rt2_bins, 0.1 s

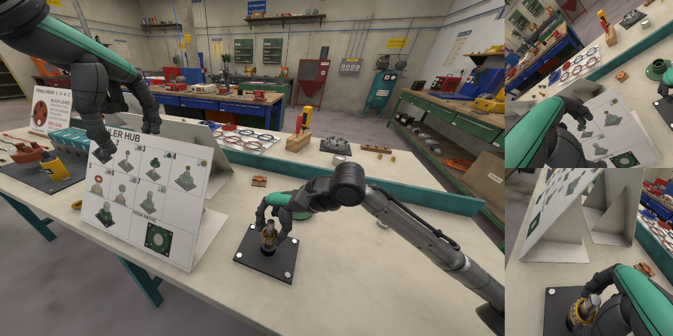R 409 -98 76, -14 25 -96, 87 49 0, 37, tips 14 15 125, 23 66 126, 6 69 125, -10 43 56, -22 41 51. L 418 131 333, 0 1 -100, -94 35 0, 63, tips 15 -8 124, 24 -86 125, 6 -86 125, -10 -40 66, -22 -39 60. Base. Camera 151 -14 430, 83 -13 -53, -14 -99 2

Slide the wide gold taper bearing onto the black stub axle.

0 129 128 123 128 128 128 195 128 128 128 128 128 128 128 128 128 128 128 128 128 128 128 128 128 128 128 128 128 87 128 128 128 128 128 128 128 128 128 128 128 128 128 128 128 128 128 128
